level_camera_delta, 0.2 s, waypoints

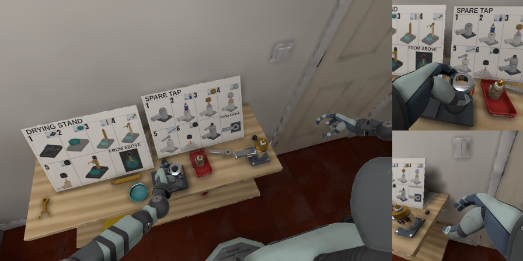R 485 739 504, -76 64 -8, -12 -2 99, 50, tips 12 8 104, 20 70 106, 5 71 105, -8 34 55. L -103 807 355, 54 66 52, 70 -1 -71, 50, tips 13 -9 105, 20 -72 106, 5 -72 105, -8 -36 47. Base. Camera 909, -2 83 56, 100 3 0

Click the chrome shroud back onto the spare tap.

R500500500t500499501i500501500m501500500r500500500 L548490516500503500485t502464490i499517498m500521495r500501501 B500500500
